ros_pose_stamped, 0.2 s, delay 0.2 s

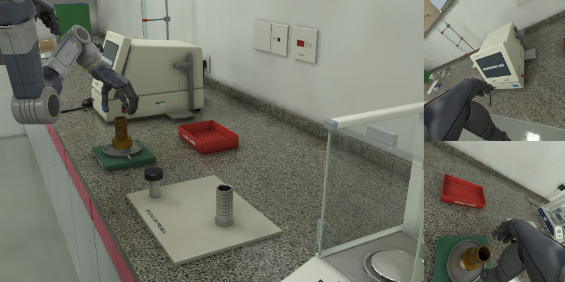R 441 -199 165, -1 0 -100, 33 -94 0, 68, tips 15 5 124, 21 88 126, 4 89 126, -12 89 122, -28 90 109. L 493 142 370, 0 0 -100, -100 0 0, 96, tips 15 12 123, 21 -106 124, 4 -106 125, -13 -107 122, -28 -104 102. Base. Camera -598 -1092 550, 82 45 -35, 48 -88 -1
right_pose: {position: {x: 0.4411, y: -0.1992, z: 0.1655}, orientation: {x: -0.986, y: -0.168, z: 0.004, w: 0.001}}
right_gripper: {position: 0.0683}
right_thumb: {thumb_x: 0.0149, thumb_y: 0.0050, thumb_z: 0.1244}
right_index: {index_x: 0.0213, index_y: 0.0881, index_z: 0.1256}
right_middle: {middle_x: 0.0036, middle_y: 0.0886, middle_z: 0.1257}
right_ring: {ring_x: -0.0125, ring_y: 0.0888, ring_z: 0.1218}
right_little: {little_x: -0.0278, little_y: 0.0895, little_z: 0.1091}
left_pose: {position: {x: 0.4929, y: 0.1424, z: 0.3697}, orientation: {x: 0.707, y: -0.707, z: -0.002, w: 0.000}}
left_gripper: {position: 0.0960}
left_thumb: {thumb_x: 0.0151, thumb_y: 0.0120, thumb_z: 0.1231}
left_index: {index_x: 0.0211, index_y: -0.1057, index_z: 0.1242}
left_middle: {middle_x: 0.0040, middle_y: -0.1062, middle_z: 0.1253}
left_ring: {ring_x: -0.0125, ring_y: -0.1069, ring_z: 0.1215}
left_little: {little_x: -0.0281, little_y: -0.1044, little_z: 0.1022}
base: {forward: 0.0000, left: 0.0000, turn_left: 0.000}

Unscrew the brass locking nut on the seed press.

right_pose: {position: {x: 0.4439, y: -0.1957, z: 0.1644}, orientation: {x: -0.986, y: -0.168, z: 0.001, w: 0.002}}
right_gripper: {position: 0.0684}
right_thumb: {thumb_x: 0.0155, thumb_y: 0.0050, thumb_z: 0.1244}
right_index: {index_x: 0.0213, index_y: 0.0883, index_z: 0.1256}
right_middle: {middle_x: 0.0037, middle_y: 0.0888, middle_z: 0.1257}
right_ring: {ring_x: -0.0124, ring_y: 0.0893, ring_z: 0.1218}
right_little: {little_x: -0.0279, little_y: 0.0905, little_z: 0.1091}
left_pose: {position: {x: 0.4921, y: 0.1421, z: 0.3701}, orientation: {x: 0.707, y: -0.707, z: -0.001, w: -0.001}}
base: {forward: 0.0001, left: 0.0000, turn_left: 0.000}
